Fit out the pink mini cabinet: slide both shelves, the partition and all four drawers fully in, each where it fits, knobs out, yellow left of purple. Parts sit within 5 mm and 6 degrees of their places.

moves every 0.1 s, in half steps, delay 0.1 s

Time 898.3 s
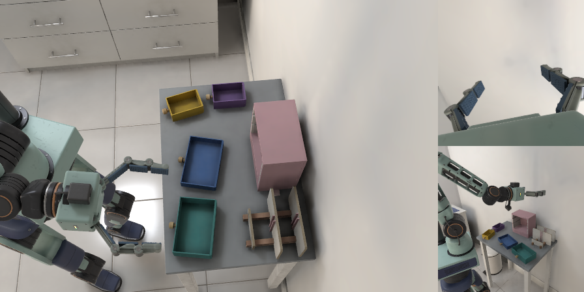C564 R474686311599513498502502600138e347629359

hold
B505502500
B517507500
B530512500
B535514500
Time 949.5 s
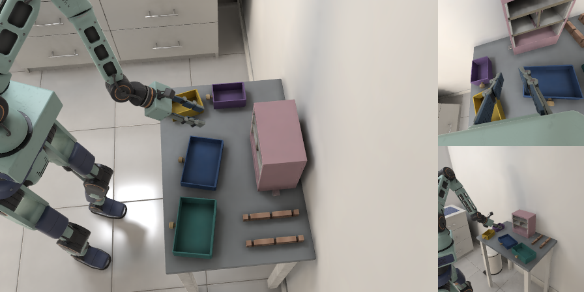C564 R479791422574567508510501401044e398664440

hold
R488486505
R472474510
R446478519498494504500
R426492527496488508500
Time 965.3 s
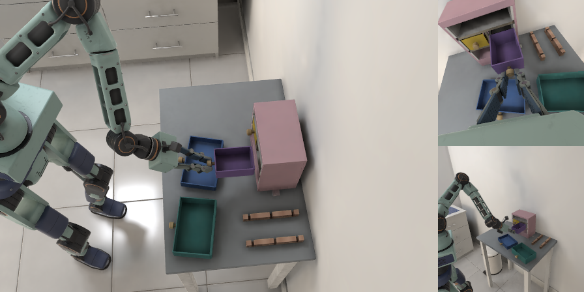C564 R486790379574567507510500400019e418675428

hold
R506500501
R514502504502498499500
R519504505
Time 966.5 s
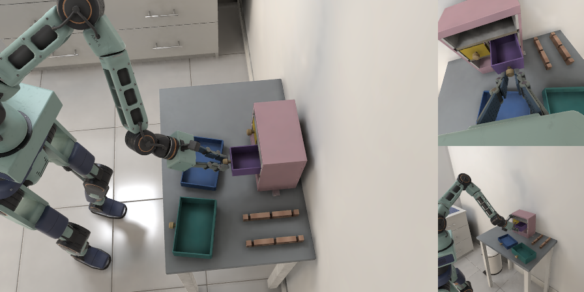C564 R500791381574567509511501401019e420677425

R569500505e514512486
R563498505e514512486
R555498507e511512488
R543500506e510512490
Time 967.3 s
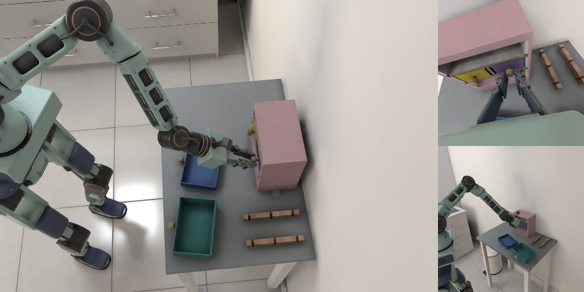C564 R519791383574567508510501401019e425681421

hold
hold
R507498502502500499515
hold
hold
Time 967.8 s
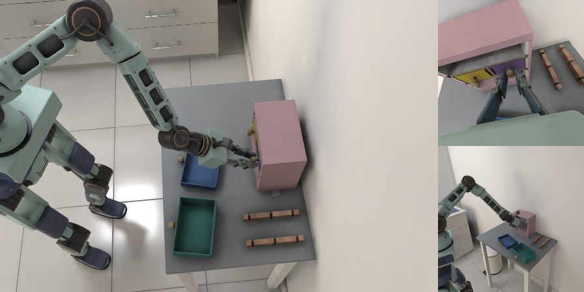C564 R520790383574567509510501401025e425681420

hold
hold
hold
R479496496
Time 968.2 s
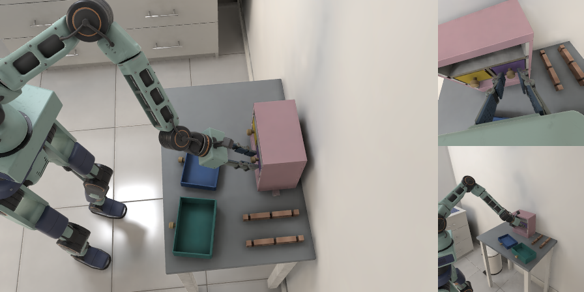C564 R520791383574567509510501401034e425681420

R455490493500500500510e485482513
R438488478500506503500e480476514
R428492463499512506500e482474507
R424500448499514506500e490480500
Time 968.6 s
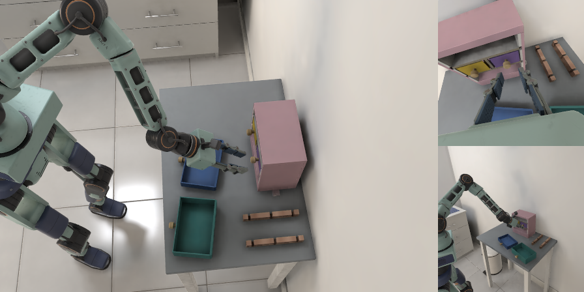C564 R510789380573568506507501400044e422678422

R422508440500512503500e499490493
R422512440500510503500e505498488
R419514439500508503500e509504485
R416516442500508503500e513508484
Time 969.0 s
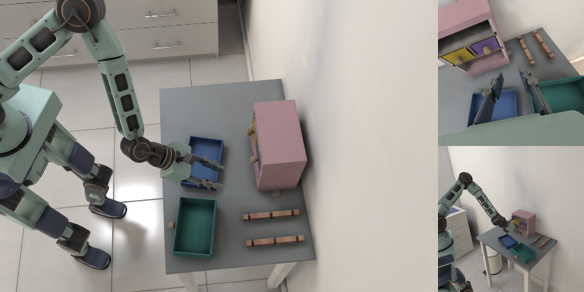C564 R493790367572569500498501400044e421675421

R416516445500508503500e514512483
R417516446500508503500e519516479
R413520447498506504500e523522471
R414522449e531532465
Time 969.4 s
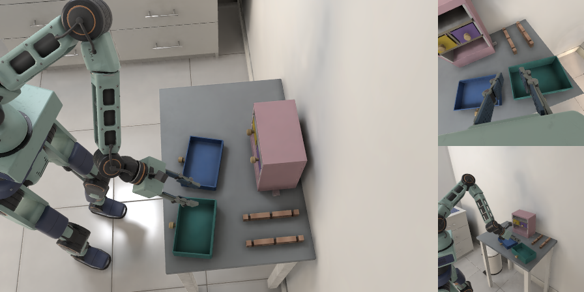C564 R474794355571571495493501400044e425678417

R415524450e536544455
R420530449e540556444
R429532455e537560444
R444534466
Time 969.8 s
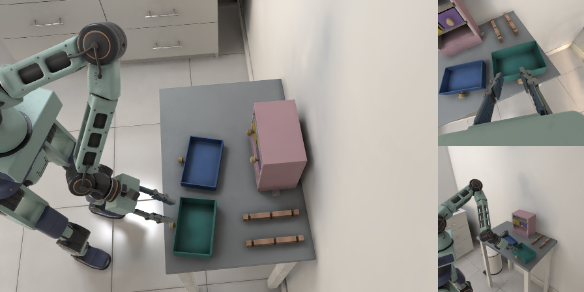C564 R456799344570571495492500400044e432687408

R461532480
R480520491
hold
R500500500
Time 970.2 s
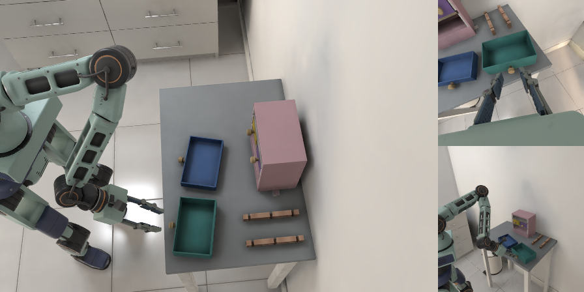C564 R449804340570571495492500400044e437697399

hold
R503502500
R513516500500502500500
R521532501
R523538499503500500500
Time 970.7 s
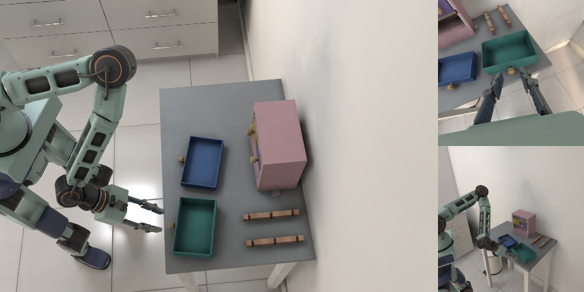C564 R450806340570571494492500400044e437697399

R520536499e506528498
R517532499
R516528500
R512522498
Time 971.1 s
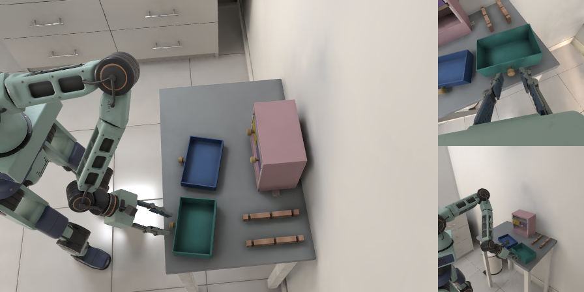C564 R455814340570571495492502400044e438703398

R509518498
hold
R501502502
R500500500500500500468
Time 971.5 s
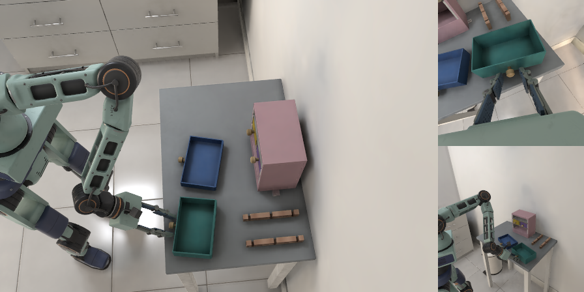C564 R457818340570571495492502400044e439706397

R500500500
hold
hold
hold
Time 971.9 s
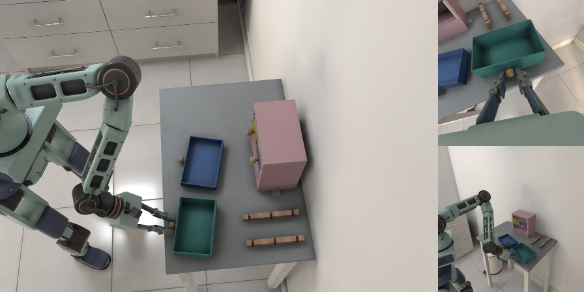C564 R457818340570571495492502400020e439706397

hold
R500500500500500500492
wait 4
R503480503
R508460506500496500500e494464518
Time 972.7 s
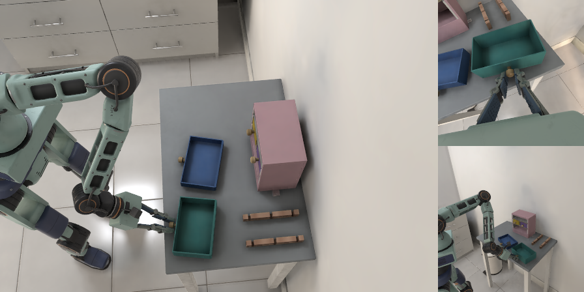C564 R457818340570571495492502400019e439706397

R527448524498492501500
R548446546500490500500
R559446566500490500500e467430561
R561454577500490500500e461438563
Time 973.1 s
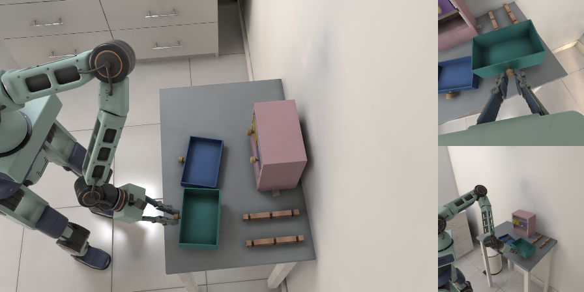C564 R461809344570572498496501400019e435694404

R560466586500490497500e461450563
R554476591500490497500e461462560
R546488600499488498500e463474562
R537500602499490498500e464486560
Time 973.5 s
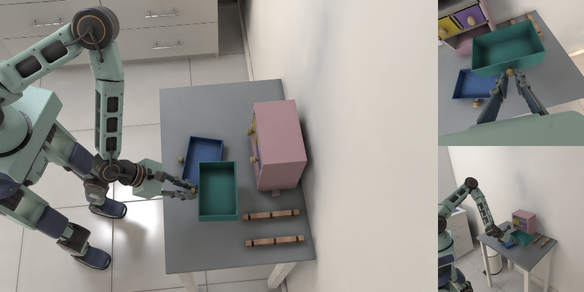C564 R475800364570571504504501400019e427683418

R528514601499494498500e466500559
R522524593e469510557
R524526573e479514543
R524520545e490516526
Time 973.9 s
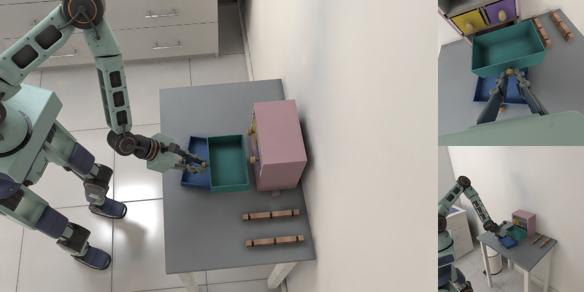C564 R482802386570571506509500400019e419682431

R518512522
hold
hold
hold
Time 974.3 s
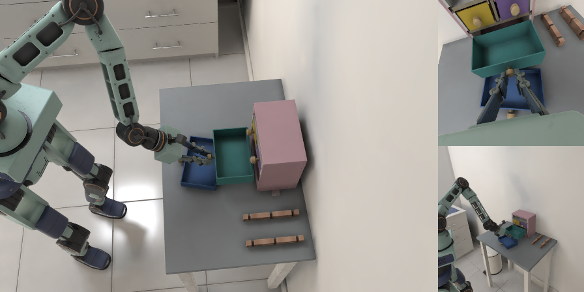C564 R485805392570571506509500400019e418684435

hold
R510500500500498500500
R518500500503498500500
R523500502
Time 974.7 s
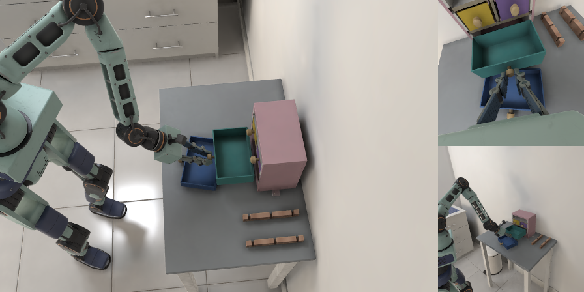C564 R486805392570571507510500400019e418684434

R523500502
R520500502
R521500504
R528500503
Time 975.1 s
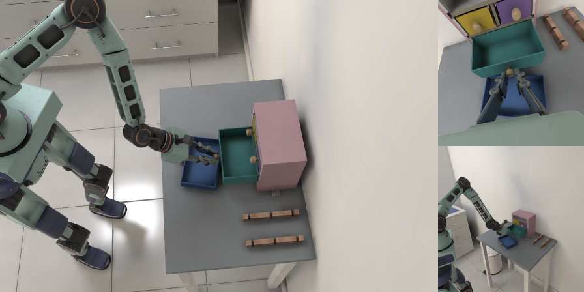C564 R491805392570571508510501401019e420683432

R541500503e506504492
R553500505e510506490
R562498506e513506484
R566498505e515508480
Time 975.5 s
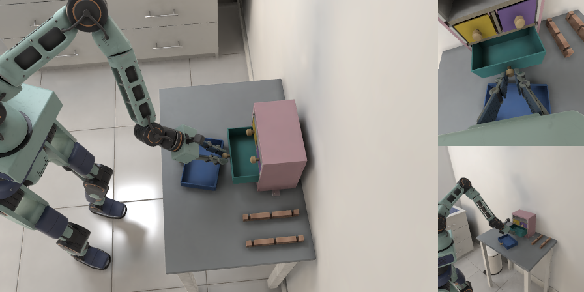C564 R500805393570571508510501401019e421684430

R565500506e516512479
R559500506500500500500e514510483
R548500505e513510484
R535500505e510508487
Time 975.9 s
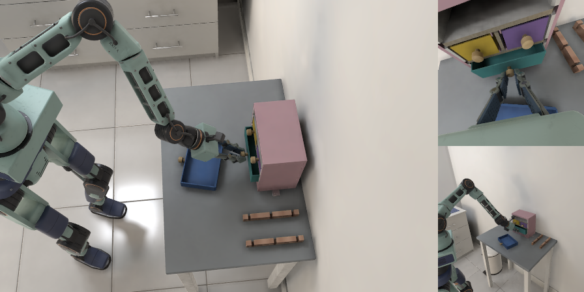C564 R514805394570571508510501401019e425686426

R524500504e506506492
R511498501e503504497
hold
hold
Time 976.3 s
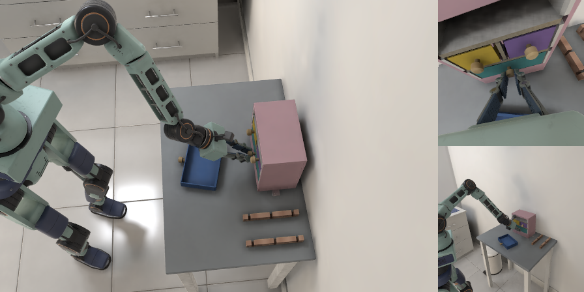C564 R518805395569572508510501401019e426687423

R507498499500500500515
hold
R503500500
hold
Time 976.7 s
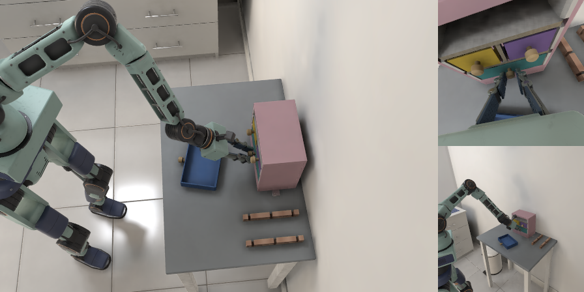C564 R519805395569572508510501401031e426687423

hold
hold
R477492498
R452486495500500500510
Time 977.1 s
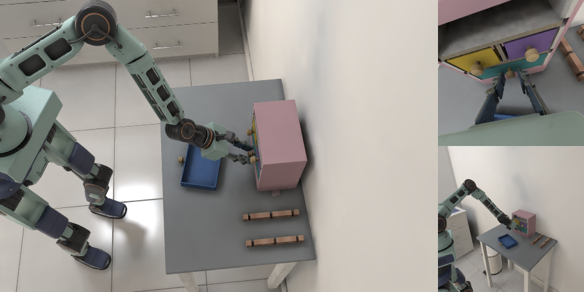C564 R519805395569572508510501401034e426687423

R430478500500502500500
R417478509500506500500e459468544
R405480513500510500500e449472555
R396486512500512500500e446476557
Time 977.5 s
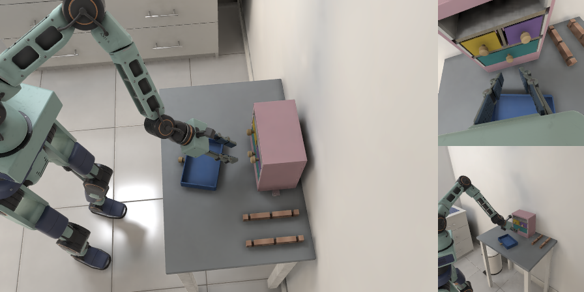C564 R503800395570572506507501400044e420681429

R397492510498512501500
R394498509498512501500
R393502508498512501500e447496552
R393506508500510500500e448506553
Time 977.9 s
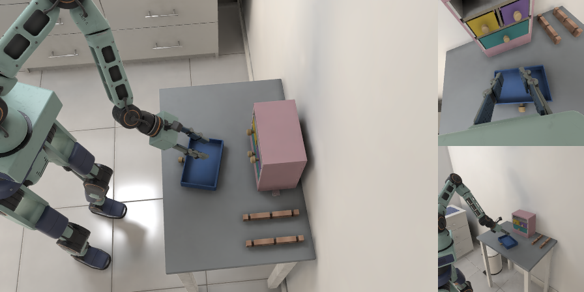C564 R480799398570572499498501400044e409676440

R400512504500510500500e454516551
R406520502500512500500e458524550
R426528501497512500500e466534544
R450532499497512500500e478536533
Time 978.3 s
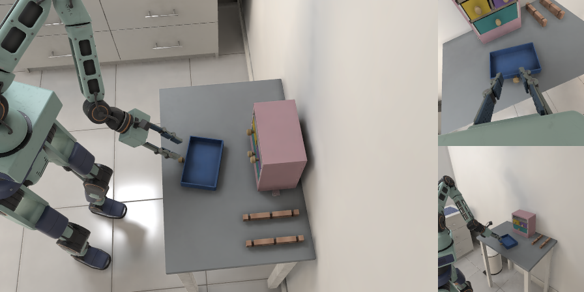C564 R458802398570571493490501401044e398679452

R475522497500508500500e490524519
hold
hold
hold
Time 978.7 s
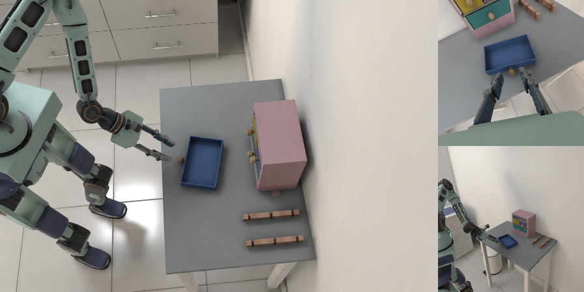C564 R454805398570571490485500401044e395685456

R510518500501500502500
R519536498
R523540497501500502500
R520536499
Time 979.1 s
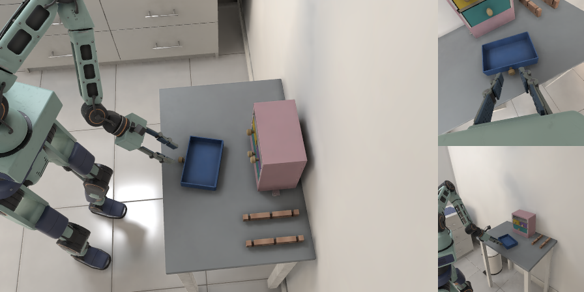C564 R456810398569572490485501401044e398688456

R516532497
R514528499
R512522498e510524500
R509518498e507522499
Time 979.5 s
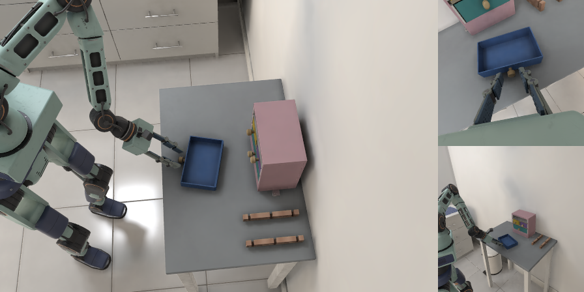C564 R460817397569572490485501401044e403695455

R506510501e504512499
Re502504499
hold
R500500500501498502468
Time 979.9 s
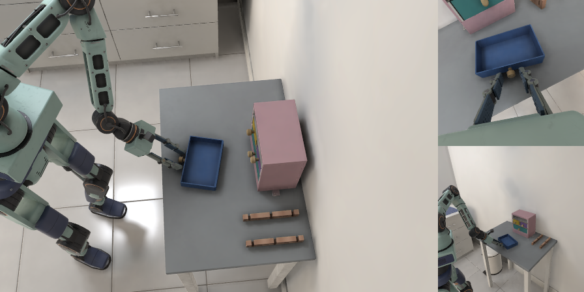C564 R461819397569572490485501401044e404697455

hold
R500500497500500500500
hold
hold
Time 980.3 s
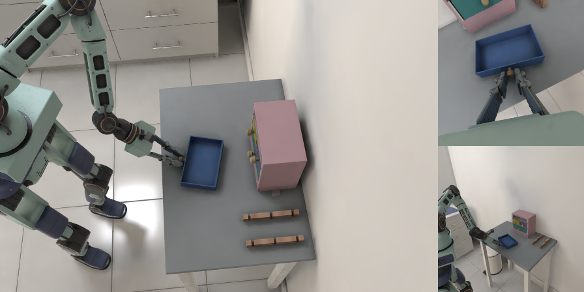C564 R461819397568572491486501401021e404697454

R500500500
hold
R500500500500500500492
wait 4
R500482500
R502460499500496500500
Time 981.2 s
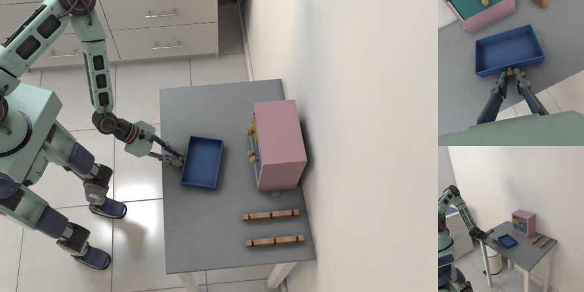C564 R461819397569572491486501401019e404697454

R509438495500488500500e498442481
R519424492500482500500e503428466
R530414489500480500500e506414451
R540408485500480500500e503408443
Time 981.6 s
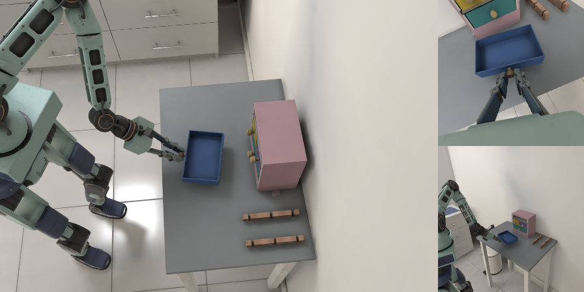C564 R463807396569572496494501400019e404685450

R543410483500482500500
R549414484500484497500
R555424486500490497500
R564432489499496498500e483446457
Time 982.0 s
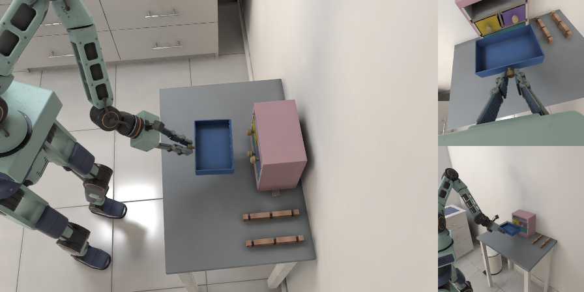C564 R472787393569572506508501400019e404665436

R557454494
R545476502497500497500
R527490501
R508498501
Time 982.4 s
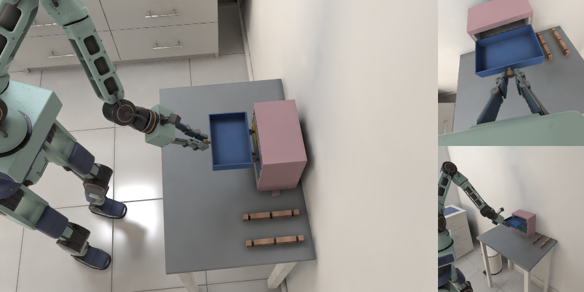C564 R484776392569572507510500400019e402657429

hold
hold
hold
R508502501503498503500
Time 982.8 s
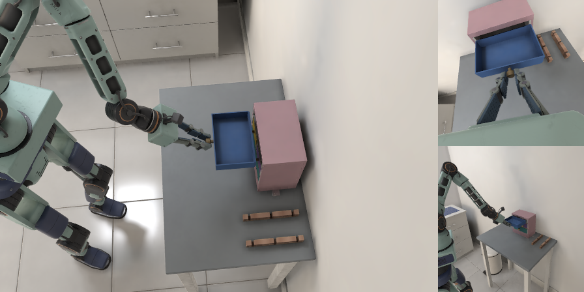C564 R486776392570571507510500400019e402657429

R518504503
R521502504503498503500
R521500504
R521498501
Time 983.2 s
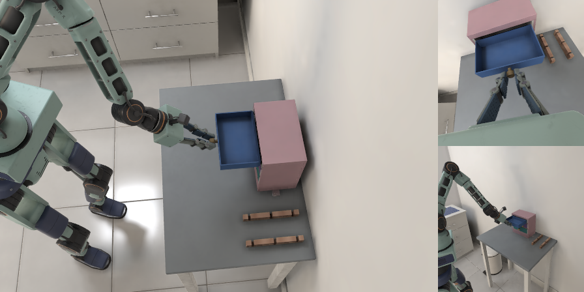C564 R489776392568573509511502401019e404657426

R521500501
R528500503e510512502
R538500505
R552500507
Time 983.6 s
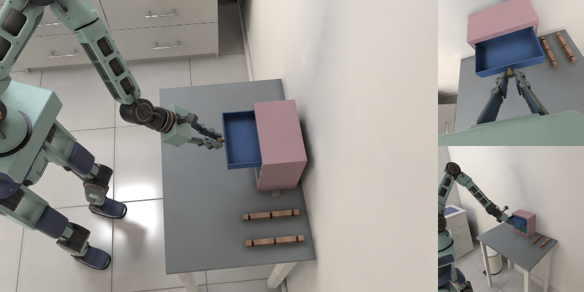C564 R495776393568573509511502401019e406658425

R563500505
R568500507
R566500505e525522490
R559498506
